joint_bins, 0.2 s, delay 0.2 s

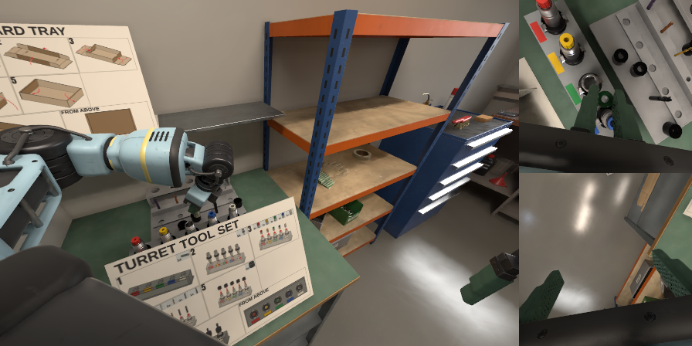R joints 91 62 -56 131 -76 112 -101, 319 -279 303, 0 1 -100, 17 99 1, 110. L joints 110 51 -106 112 -101 107 155, 417 346 198, -4 50 -87, 100 9 0, 18. Torso joints 502. Base. Camera 117 30 603, 76 28 -58, 34 -94 0

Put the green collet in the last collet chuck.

128 128 128 128 128 128 128 255 128 137 127 136 127 128 127 0 128 128 128 128
